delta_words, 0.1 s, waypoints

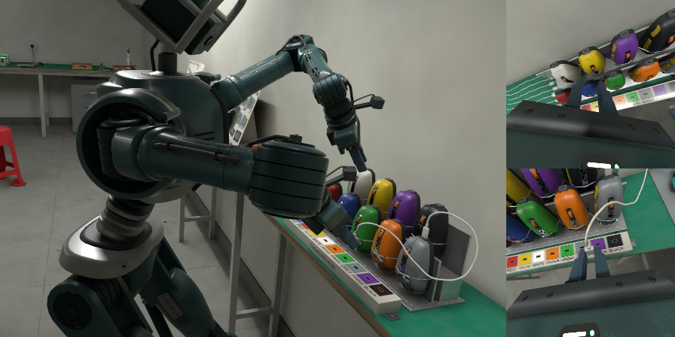R 227 392 851, 66 72 24, 35 0 -94, 15. L 280 277 1045, 51 83 25, -15 37 -92, 26. Base. Camera 1307, 2 28 96, 100 -7 0

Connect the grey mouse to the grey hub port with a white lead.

R right 25 down 30 away 35 ccw 1 close 14 L left 20 up 10 away 70 tipaway 7 cw 8 tipleft 7 B501500500
